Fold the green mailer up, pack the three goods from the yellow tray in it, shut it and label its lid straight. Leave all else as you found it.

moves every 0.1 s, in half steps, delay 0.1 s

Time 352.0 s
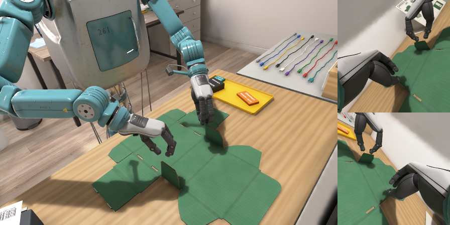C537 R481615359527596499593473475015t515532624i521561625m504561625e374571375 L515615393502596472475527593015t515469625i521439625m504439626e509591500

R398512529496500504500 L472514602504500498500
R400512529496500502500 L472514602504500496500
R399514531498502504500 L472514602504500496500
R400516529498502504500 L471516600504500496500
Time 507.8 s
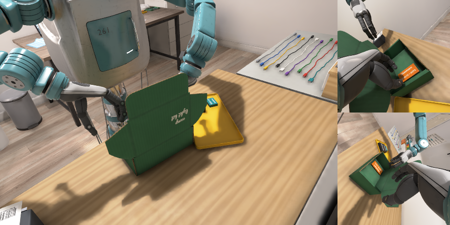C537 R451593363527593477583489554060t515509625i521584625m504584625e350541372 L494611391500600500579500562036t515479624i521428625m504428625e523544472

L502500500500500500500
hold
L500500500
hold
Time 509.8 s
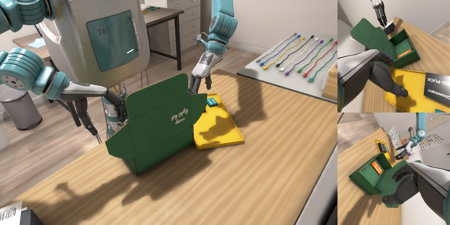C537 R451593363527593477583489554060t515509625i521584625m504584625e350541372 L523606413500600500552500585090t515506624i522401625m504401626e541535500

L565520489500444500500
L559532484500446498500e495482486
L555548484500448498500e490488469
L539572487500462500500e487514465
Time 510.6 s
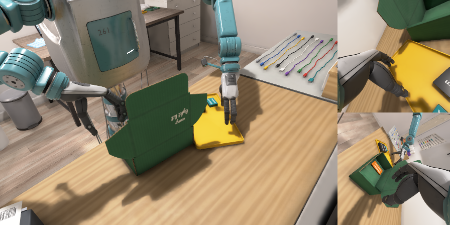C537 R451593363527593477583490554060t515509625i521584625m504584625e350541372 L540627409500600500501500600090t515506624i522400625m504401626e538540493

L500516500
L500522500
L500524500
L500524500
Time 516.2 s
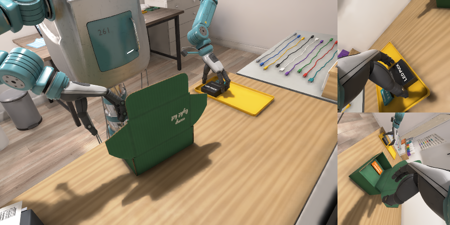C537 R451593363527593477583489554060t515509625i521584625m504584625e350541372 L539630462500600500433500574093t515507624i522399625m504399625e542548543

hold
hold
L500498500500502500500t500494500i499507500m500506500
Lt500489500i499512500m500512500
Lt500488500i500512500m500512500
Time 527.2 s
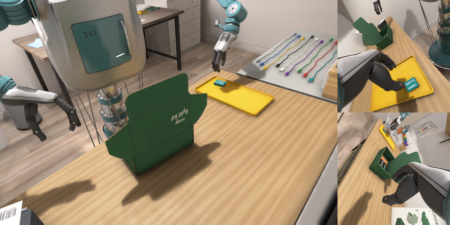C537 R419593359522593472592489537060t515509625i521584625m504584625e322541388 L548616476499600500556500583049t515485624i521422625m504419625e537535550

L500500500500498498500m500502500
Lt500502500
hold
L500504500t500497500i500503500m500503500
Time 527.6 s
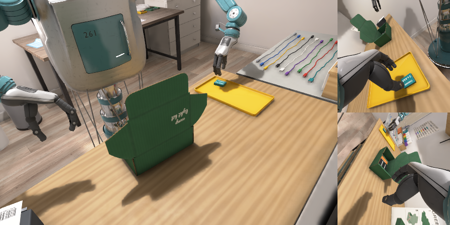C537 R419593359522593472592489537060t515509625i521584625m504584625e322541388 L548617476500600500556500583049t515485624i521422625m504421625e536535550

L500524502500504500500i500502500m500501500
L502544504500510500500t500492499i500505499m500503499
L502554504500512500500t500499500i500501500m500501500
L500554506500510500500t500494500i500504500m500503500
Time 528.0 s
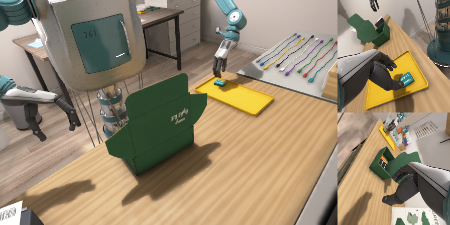C537 R419593359522593472592489537060t515509625i521584625m504584625e322541388 L548623477500600500559500580041t515480624i521425625m504424625e538537546

L500550504t500501501i500500501m500501501
L500542502t500496500i500502500m500501500e510508475
L500524500t500503500i500499500
Lt500502500i500499500
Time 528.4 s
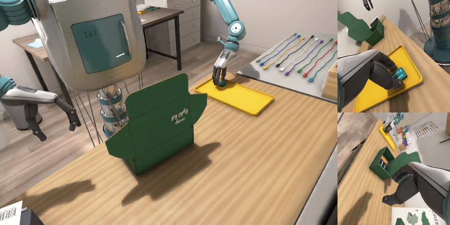C537 R419593359522593472592489537060t515509625i521584625m504584625e322541388 L548633477500600500562500578038t515479624i521427625m504425625e540539541

hold
Lt500497500i500502500m500503500
L500500500t500495500i500505500m500508500
Lt500495500m500505500
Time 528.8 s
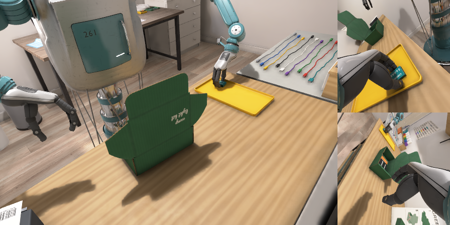C537 R419593359522593472592489537060t515509625i521584625m504584625e322541388 L548633477500600500562500579036t515478624i521428625m504428625e540539541

Lt500495500i500505500m500505500
Lt500501500i500502500m500499500
Lt500494498i500503499m500502499
Lt501488497i500506498m500504498
Lt501483496i500509498m500506498
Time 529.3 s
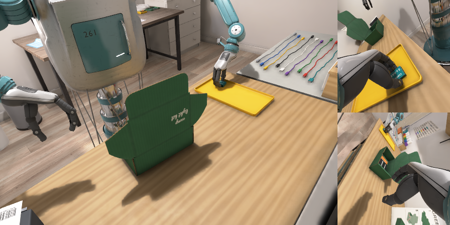C537 R419593359522593472592489537060t515509625i521584625m504584625e322541388 L548633477500600500562500579032t515477624i521430625m504430625e540539541

hold
hold
Li499509498
hold
L500496500
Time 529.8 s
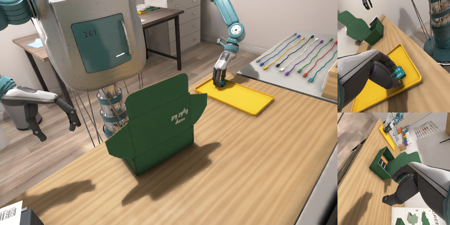C537 R419593359522593472592489537060t515509625i521584625m504584625e322541388 L548633477500600500562500579030t515476624i521431625m504431625e540539541

L500478500
L500458500
L500448500
L500450500
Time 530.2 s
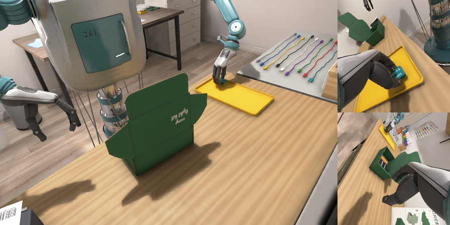C537 R419593359522593472592489537060t515509625i521584625m504584625e322541388 L548627477500600500562500578030t515476624i521431625m504431625e539537545

L500470500
hold
L500500500
hold
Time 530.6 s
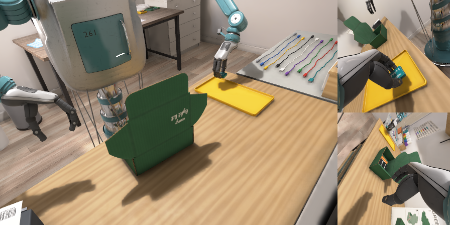C537 R419593359522593472592489537060t515509625i521584625m504584625e322541388 L548622477500600500562500579030t515476624i521431625m504431625e538536547

L496494496
L482464473500504500500
L466438445500506500500
L446448416500508500500
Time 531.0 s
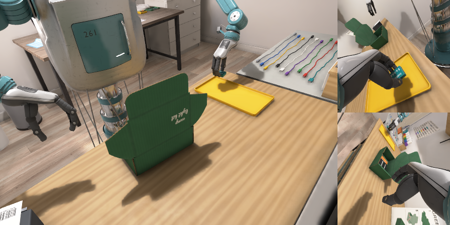C537 R419593359522593472592490537060t515509625i521584625m504584625e322541388 L545615472500600500564500577030t515476624i521431625m504431625e538535546

L432476395500510500500
L426490384500512500500e533498406
L426492384500512502500e528496394
L426492386498512500500e520498387
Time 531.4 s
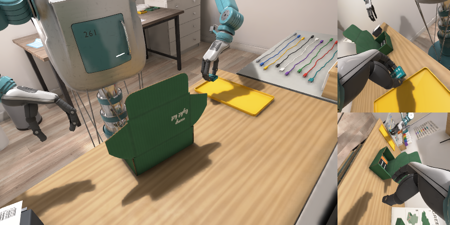C537 R420593359522593472592490537060t515509625i521584625m504584625e322541388 L530611448500600501570500571030t515476624i521431625m504431625e544535528

L424494386498512500500e513498385
L424492384498512500500
L426492384500512500500
L426492386500510500500
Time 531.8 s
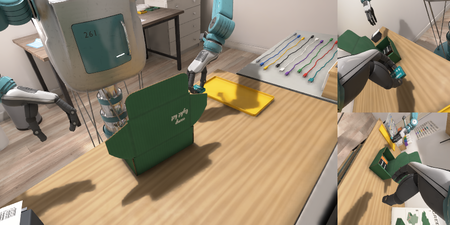C537 R420593359522593472592490537060t515509625i521584625m504584625e322541388 L513610423500600501576499565030t515476624i521431625m504431625e545535502

L424492386498510500500e467504377
L424494386498510500500e455504378
L420496390498510500500e444510384
L411502399498508500500e436514393
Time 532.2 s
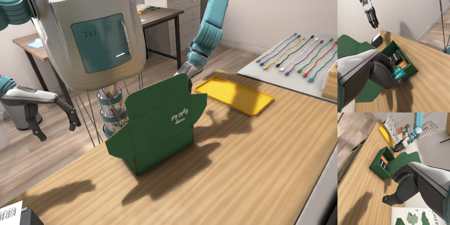C537 R419593359522593472592490537060t515509625i521584625m504584625e322541388 L497609399500600501581500559030t515476624i521431625m504431625e535536475

L402508409e429514403
L394512416498502500500e420516410
L397514424e418516422
L435508453
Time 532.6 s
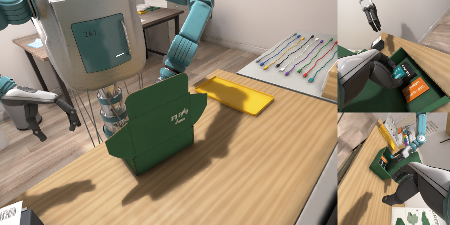C537 R419593359522593472592490537060t515509625i521584625m504584625e322541388 L474611381500600501582500557030t515476624i521431625m504431625e518540456

hold
hold
hold
hold
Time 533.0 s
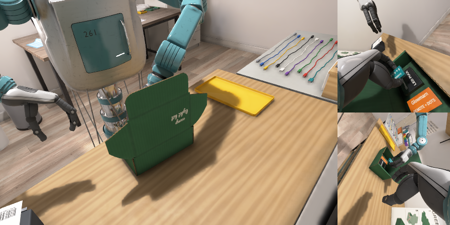C537 R420593359522593472592490537060t515509625i521584625m504584625e322541388 L472611379500600500582500557030t515476624i521431625m504431625e516540454

hold
L500542500
L500580500
L500576500
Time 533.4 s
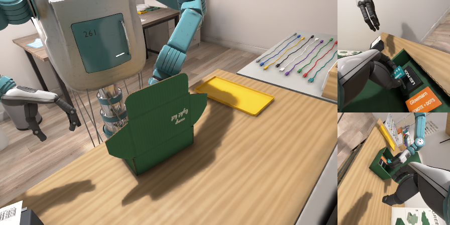C537 R419593359522593472592490537060t515509625i521584625m504584625e322541388 L472619379500600500582500557030t515476624i521431625m504431625e514546454

L500548498
L500522500
L500508502t500489498i500507498m500504499
Lt500496500i500502500m500501500
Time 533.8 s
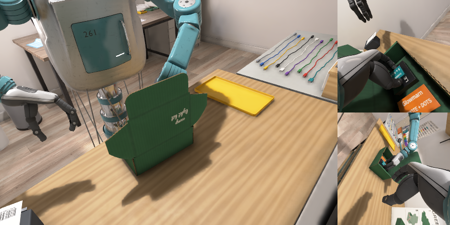C537 R419593359522593472592489537060t515509625i521584625m504584625e322541388 L472626379500600500582500557030t515476624i521431625m504431625e512551454

Lt500501500i500499500m500499500
Lt500501500i500498500m500499500
Lt500502500i500498500m500498500
Lt500502500i500498500m500498500
Li500498500m500498500
hold
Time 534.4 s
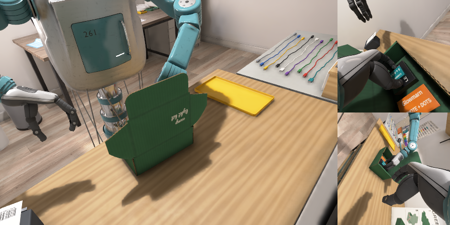C537 R419593359522593472592489537060t515509625i521584625m504584625e322541388 L472626379500600500582500557037t515479624i521427625m504427625e512551454

Lm500499500
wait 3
L502454500t500501500e514464499
L506410502e530434504
L519394515498500504500e547430519
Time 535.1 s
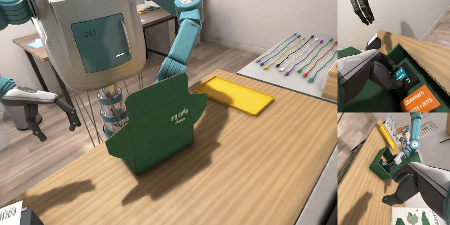C537 R419593359522593472592489537060t515509625i521584625m504584625e322541388 L472617379500600500582500557038t515480624i521427625m504427625e515544454

R506498500500498500500t500497500i500503500m500503500 L534406531497502508500t500502500i500497500m500497500
R538482499502484500500t500494500i500506500m500506500 L553418544495504510500t500508500i500492500m500492500
R570466497504468500500m500506500 L566430553493506512500t500513500i500487500m500487500
R588460497504460498500 L572438557493506512500t500515500i500486500m500486500e563484577
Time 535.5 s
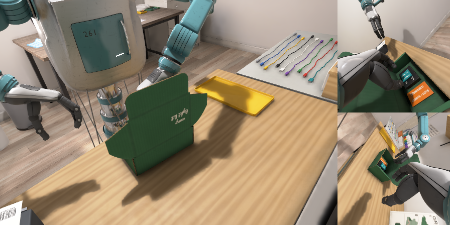C537 R427589359525594476587489547069t515505625i521589625m504589625e330544383 L482599388494600496583507555052t515487625i521419625m504419625e529536466

R588460497504458498500 L574440558493506512500e554486578
R581464490502456500500i500501500 L572438557493508512500e545490575
R574472481500452500500 L574440552491512509500e535496569
R562482475498452498500 L574452532484524503500e519502540
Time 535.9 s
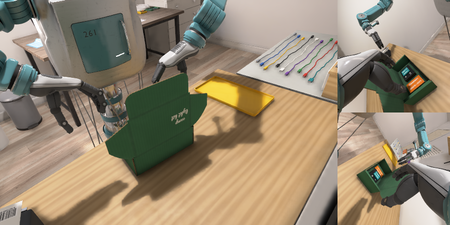C537 R445582357532594488567487573072t515503625i521590625m504590625e353547374 L497585399486599490586517549072t515497625i521410625m504410625e539533482

R550492470496452496500 L572468507476536496500
R541498463494452496500 L561484484473542490500
R535502464494454498500 L552496472471544486500
R522502478496472500500 L545502467469544484500
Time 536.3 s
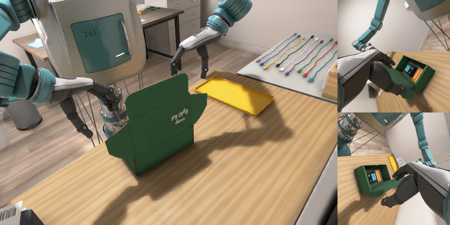C537 R454581351538593498536487592072t515503625i521590625m504590625e378545372 L511581397487596475597518519072t515497624i521410625m504410625e538536481

L540502469471540484500
R496502498498500500500 L524500480483524489500
hold
hold
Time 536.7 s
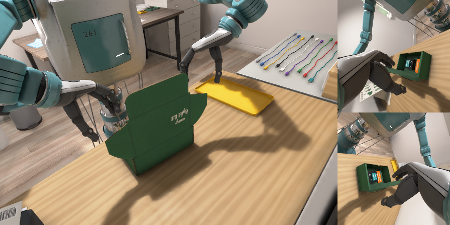C537 R455581350538593499532488594072t515503625i521590625m504590625e381544372 L516581392488593464599512498072t515497624i521410625m504410625e535537474

R502500500 L502502500500500498500
hold
hold
R510516507500504500500 L490516493500496500500
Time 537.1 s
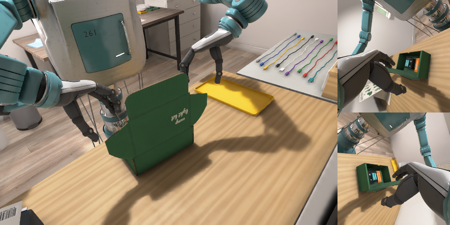C537 R455581350538593499532488594072t515503625i521590625m504590625e381544372 L517581392489593464599511498072t515497624i521410625m504410625e535536474

R519532513500506500500 L483532487500494500500
R521540516500506500500 L477538482502494502500e491514489
R521538514500506500500 L477538482500494502500e493512489
R523538516502506500500 L477538484500494500500
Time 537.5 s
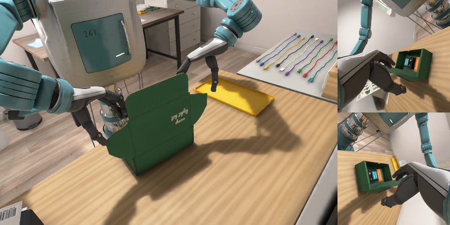C537 R460588352537593497537488592072t515503625i521590625m504590625e381549373 L512588389489593464599512502072t515497624i521410625m504410625e533539472

R521536516502508500500t500501500i500499500m500499500 L479536486500492500500t500498500i500501500m500501500
R511522511500514502500t500504500i500496500 L487522491502486500500t501496500i500503500
R502508506500518502500t500501500i500497500m500498500e474502496 L492508499502482500500t500498500i500502500m500502500
R498500504502520502500t500503500i500497500 L496500504502480502500t500497500i500503500
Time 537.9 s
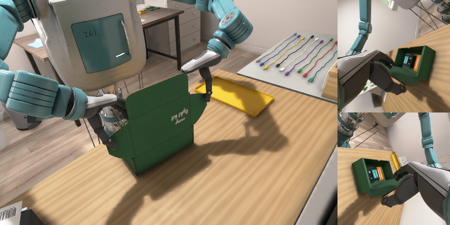C537 R462594355536593494545488588068t515505625i521587625m504589625e379552373 L509593387493593464599512511068t515495624i521412625m504411625e534542473

R498498504504522502500t500509500i500493500m500496500 L498500504502478502500t500490500i500506500m500504500
R498500504504522502500t500501500i500498500m500499500 L498500504504478502500t500499500i500501500m500501500
R498500504502520502500t500507500i500494500m500497500 L496498504504480502500t501493500i500505500m500503500
R500500506502520502500t500499500i500501500 L496500502504480502500t500501500i501500500
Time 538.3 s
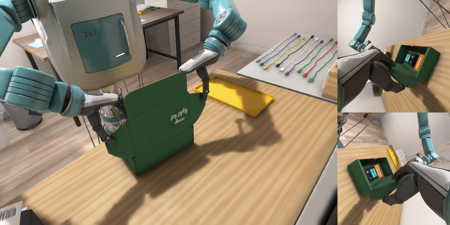C537 R462593356533594491559488580061t515509625i521583625m504587625e373552373 L509593388497594466595513527061t515490625i521415625m504413625e536541478

R500500504504522502500t500501500i501500500m500497500 L496500502502478502500t500499500i500502500m500503500
R500500506504522502500t501503500i500498500m500498500 L496500504502478502500t500496500i500503500
R498500506504522502500t501512499i500491500m500496500 L496500504504478502500t501487499i500508499m500505499e509480515
R497500508504522500500t502521497i499486498m500493499 L494500504504478502500t503478497i500513499m500508499
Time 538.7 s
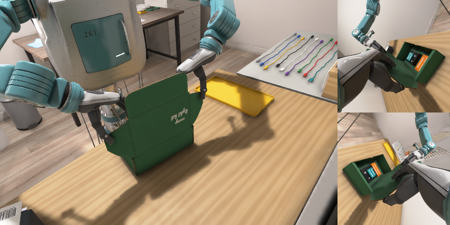C537 R462593357529595488571487569056t514512624i521580625m505585625e369552373 L508593389501595468590514542055t514488624i521420625m504415625e538538481

R497500508502522500500t502524496i500484498m500491499 L492500503502478502500t503476496i500515498m500510499
R499500510502520502500t503520496i500490498m499490498 L492500503502478502500m500510499
R501500510504520502500t502511498i500494499m499492499 L492498503502478502500t502489498m500508499
R503500508504522500500t502503500i500501501m499496500 L492498503502480502500t501498500i500499501m500504500
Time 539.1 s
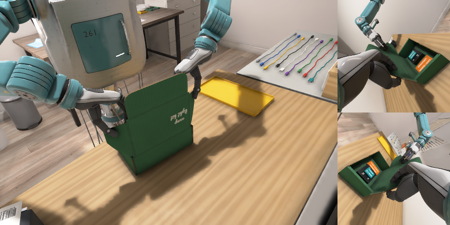C537 R461594358526595486581487557025t515530622i521565623m504576624e364552373 L507594390504595470581514556025t515470622i521434623m505425624e540535483

R501500508504522500500t500491502i500508502m500500501 L490500501502480502500t500509502i500493502m499500501
R499500512502520500500t501494502i500506502m500502501 L488500503502480502500t500505502i500496502
R499502516500518502500t501500501i500500501m500500501 L486502505502482500500t501498500i500501500m499500500
R499504518498514502500t503512498i500492499m500498500e486490499 L485502507502486498500t503487497i500508498m500502499
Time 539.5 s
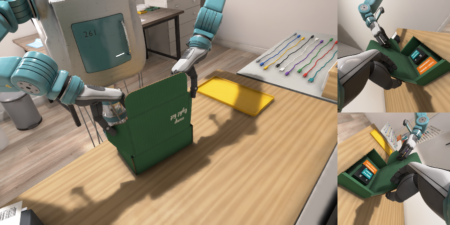C537 R461594360523596483589486544035t513523624i521570625m504575625e361552374 L505594391508596472573514567033t512476624i521430625m504427625e540529484

R499504518496506500500t504521495i500487497m500495499e490490499 L483504507500494496500t504479494i500513496m500504499
R501502516494496500500t504521493i500488496m500494498 L484502505498504494500t504479494i500511497m500504499
R503502514494488502500t503516496i500492498m500494499 L484502503499512492500t503482495i500509498m500505499
R503502512494482504500t501511497i500495499m500496500 L488502501501518492500m500505499
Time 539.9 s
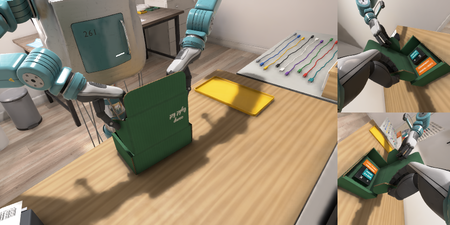C537 R461594364523595480588489546008t516540620i521556622m504569623e360550374 L502594392511595471574511567007t516460620i521444622m504431623e539526483

R503500508494480502500t500505499i500499500 L490500499500520494500t501494499m500504500
R506498506496486500500t501506498i500498499m500498500 L492500497t501492497i499504499m500503500
R508500507t501508497i500497499 L492500495
R510498505t501511496i499493498m500495499 L490500493t501489496i499507499m500504500e495490490
